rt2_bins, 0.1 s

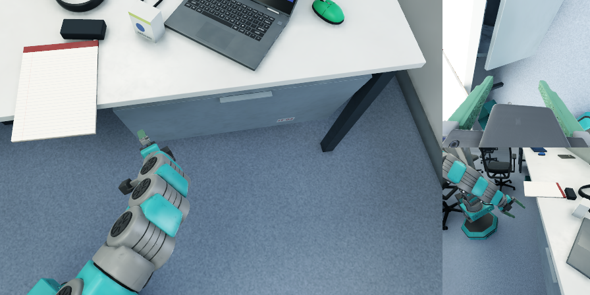R 606 79 708, 28 61 -74, -28 -69 -67, 80. Camera 450 -268 1514, 31 23 -92, 59 -80 0

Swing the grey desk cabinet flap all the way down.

0 145 122 123 139 125 122 0
